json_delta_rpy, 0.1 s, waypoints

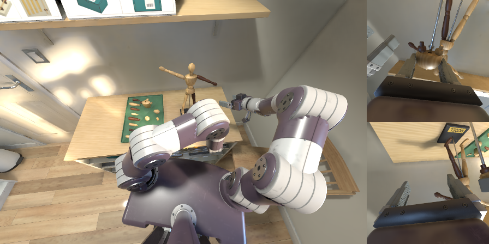R 529 -178 250, 63 51 -58, -60 80 5, 94. L 445 -53 274, 98 20 1, -20 98 -1, 57. Base. Camera 7 9 801, 51 8 -85, 15 -99 0

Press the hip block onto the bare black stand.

{"right": {"position": {"x": 0.5, "y": -1.1, "z": -0.3}, "rotation": {"roll": 0.2, "pitch": 0.3, "yaw": -0.2}}, "left": {"position": {"x": -1.2, "y": -0.1, "z": -7.6}, "rotation": {"roll": 0.0, "pitch": 1.2, "yaw": -0.1}, "grip": 0.51}}
